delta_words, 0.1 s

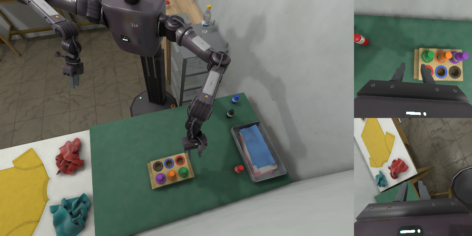R -541 788 610, -22 87 -45, 13 48 87, 28. L 117 859 238, 10 90 -43, -98 0 -22, 42. Base. Camera 996, 3 89 46, 100 -3 0

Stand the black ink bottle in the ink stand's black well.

R right 0 L right 33 down 2 away 39 ccw 5 open 3 B500500500
